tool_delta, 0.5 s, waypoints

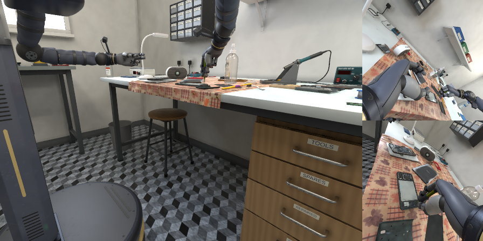R 113 40 879, -9 99 13, -20 -15 97, 2, tips 15 39 124, 24 58 126, 6 53 124, -10 42 56, -22 42 51. L -229 -48 1072, 85 0 -53, -53 0 -85, 35, tips 15 -22 124, 24 -72 125, 6 -72 125, -10 -40 66, -22 -39 59. Base. Camera 856, 0 29 96, 100 0 0

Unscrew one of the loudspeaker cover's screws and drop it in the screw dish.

R499499505502504474498t502506498i498492497m500502501r500500500l501499501 L500499501500500500499t500499500i500500500m500500500r500500500l500500499 B500500500
